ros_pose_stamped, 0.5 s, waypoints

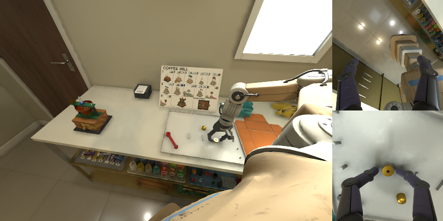R 237 -508 21, 0 0 -100, 55 83 0, 38, tips 0 -28 146, 0 26 146. L 317 297 438, 0 0 -100, 0 -100 0, 126, tips 0 75 146, 0 -74 147. Base. Head -36 42. Camera 87 -51 591, 60 -43 -67, -58 -81 0
right_pose: {position: {x: 0.2370, y: -0.5077, z: 0.0214}, orientation: {x: -0.289, y: -0.957, z: 0.000, w: 0.002}}
right_gripper: {position: 0.0375}
right_thumb: {thumb_x: 0.0000, thumb_y: -0.0278, thumb_z: 0.1456}
right_index: {index_x: 0.0000, index_y: 0.0264, index_z: 0.1459}
left_pose: {position: {x: 0.3173, y: 0.2967, z: 0.4381}, orientation: {x: -1.000, y: 0.000, z: 0.001, w: 0.001}}
left_gripper: {position: 0.1261}
left_thumb: {thumb_x: 0.0000, thumb_y: 0.0745, thumb_z: 0.1460}
left_index: {index_x: 0.0000, index_y: -0.0740, index_z: 0.1466}
base: {forward: 0.0000, left: 0.0000, turn_left: 0.000}
head: {pan: -0.623, tilt: 0.729}

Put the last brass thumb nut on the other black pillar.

right_pose: {position: {x: 0.2370, y: -0.5077, z: 0.0214}, orientation: {x: -0.289, y: -0.957, z: 0.001, w: -0.004}}
right_gripper: {position: 0.0275}
right_thumb: {thumb_x: 0.0000, thumb_y: -0.0211, thumb_z: 0.1441}
right_index: {index_x: 0.0000, index_y: 0.0182, index_z: 0.1441}
left_pose: {position: {x: 0.3173, y: 0.2973, z: 0.4380}, orientation: {x: -1.000, y: 0.000, z: 0.001, w: 0.000}}
base: {forward: 0.0003, left: 0.0002, turn_left: 0.000}
head: {pan: -0.620, tilt: 0.729}
